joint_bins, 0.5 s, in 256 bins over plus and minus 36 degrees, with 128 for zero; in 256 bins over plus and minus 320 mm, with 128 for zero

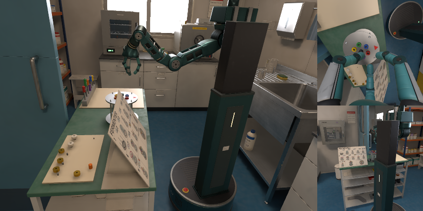R joints -90 59 77 -34 -108 -143, 143 557 312, 0 0 -100, -83 -56 0, 32, tips 0 -24 152, 21 12 153, -21 12 152. Torso joints 688. Base. Camera -1029 787 655, 85 -31 -43, -31 -95 5

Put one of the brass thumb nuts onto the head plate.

128 128 129 128 128 128 55 128 128 128 128 128 128 128 128 128 128 78 131 99
